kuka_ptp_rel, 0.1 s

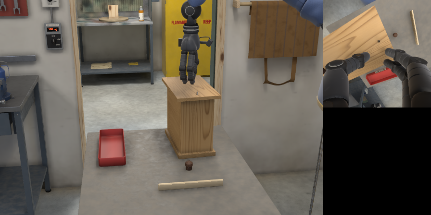R joints 124 31 -115 115 -71 23 98, 682 -107 341, -1 2 -100, 27 96 2, 34, tips 0 -29 176, 15 28 178, -15 28 178. Torso joints 793. Base. Camera 668 1509 797, 8 -94 -34, -100 -8 -1

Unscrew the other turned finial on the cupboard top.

PTP_REL {A1 1.43, A2 1.60, A3 -2.10, A4 -0.02, A5 0.68, A6 0.53, A7 4.81}
GRIP(34.5)
